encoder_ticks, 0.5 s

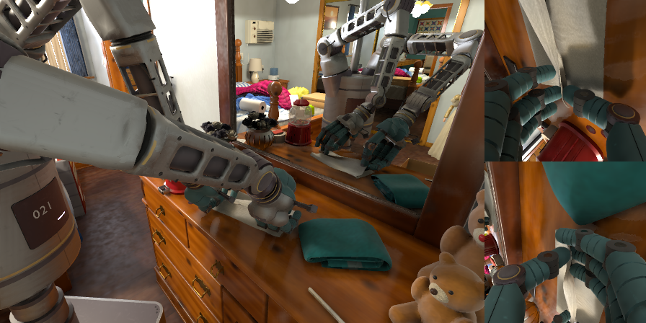R joints 21 79 39 84 112 -16 -17, 836 159 59, 31 62 -72, -35 -63 -69, 0, tips 0 -6 227, 37 -3 227, 0 20 237, -37 21 234. L joints -36 74 -32 113 -73 33 148, 602 282 29, 18 67 -72, -52 -56 -65, 0, tips 0 9 228, 37 -28 235, 0 -16 231, -37 -27 235. Torso joints 226. Camera 748 -548 562, -7 90 -42, 100 7 -1
2286,2942,2497,3007,3325,1870,1859,0,0,-6,227,37,-3,227,0,20,237,-37,21,234,1643,2889,1679,3332,1215,2421,3731,0,0,9,228,37,-28,235,0,-16,231,-37,-27,235,226

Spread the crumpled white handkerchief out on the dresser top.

2292,2948,2502,3002,3334,1860,1848,0,0,0,224,37,4,230,0,12,234,-37,20,234,1647,2887,1680,3331,1216,2419,3727,0,0,-1,223,37,-28,235,0,-1,224,-37,-28,235,227
